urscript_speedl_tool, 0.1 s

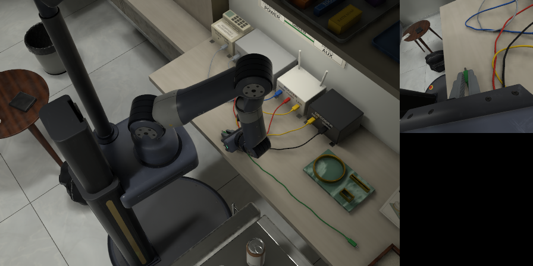R -24 1399 927, -45 63 63, 82 1 57, 11. Camera 1418, -7 83 55, 100 9 0

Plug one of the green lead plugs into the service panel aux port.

speedl(in_tool([0.097, 0.002, -0.065, -0.07, 0.00, 0.06]), a=5)
rq_move(255)
